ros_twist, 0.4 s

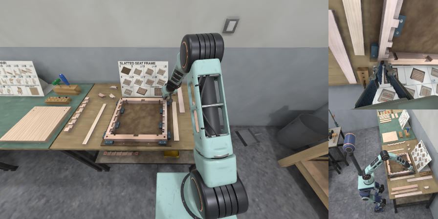R 673 128 72, 47 19 -86, -38 93 0, 9. Base. Head 0 49. Camera -2 135 688, 66 0 -75, 0 -100 0

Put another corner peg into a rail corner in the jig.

twist: {linear: {x: 0.000, y: 0.000, z: -0.002}, angular: {x: 0.00, y: 0.00, z: 0.00}}
gripper: {position: 0.024}
cmd_vel: {linear: {x: 0.000, y: 0.000}, angular: {z: 0.000}}
head: {pan: 0.00, tilt: 0.00}
